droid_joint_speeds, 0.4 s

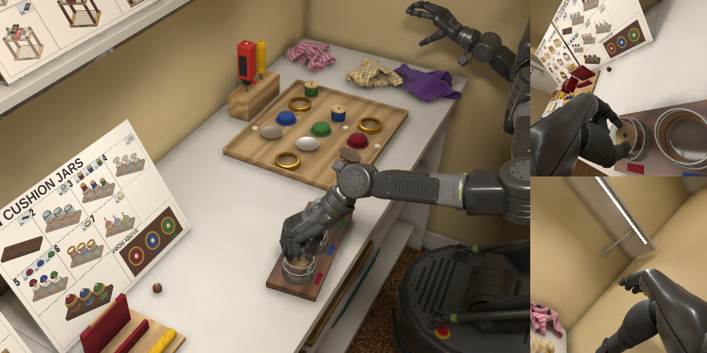R joints -19 10 16 141 2 -18 3, 410 -321 183, 89 -22 -41, 43 9 90, 96, tips 15 -12 123, 21 106 124, 4 106 125, -13 107 122, -28 104 102. L joints 99 99 -108 99 -127 49 -134, 386 635 71, -1 12 -99, -85 -53 -5, 13, tips 15 -27 124, 15 -67 125, 6 -44 69, -10 -41 62, -22 -40 56. Torso joints 261. Base. Camera 43 1491 1025, 34 -70 -63, -90 -44 0

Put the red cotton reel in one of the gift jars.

[0.00, 0.00, 0.00, 0.00, 0.00, 0.00, 0.00, 0.00, 0.000, 0.000, 0.000, 0.000, 0.000, 0.000, 0.000, 0.000, 0.000, 0.000, 0.000, 0.000, 0.000, 0.000, 0.000, 0.00, 0.00, 0.01, 0.00, 0.01, 0.01, -0.01, 0.83, -0.001, 0.011, 0.003, -0.001, -0.009, 0.001, 0.002, -0.001, 0.009, 0.000, 0.001, 0.008, -0.001, 0.000, 0.006, 0.000, 0.000, 0.000, 0.000]
